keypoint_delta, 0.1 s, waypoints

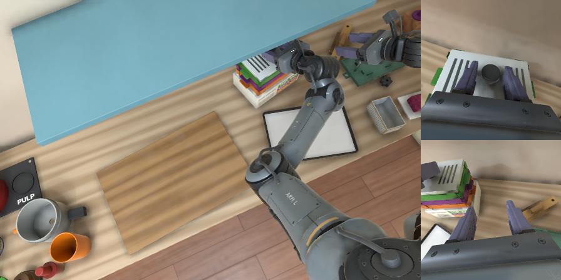R 361 757 575, -57 58 59, 72 0 69, 57. L 131 758 576, -51 48 72, 82 0 58, 48. Base. Camera 959, -8 94 34, 100 8 0

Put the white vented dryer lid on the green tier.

R499500499502500502503500500 L501499496503501500502501502 B500500500
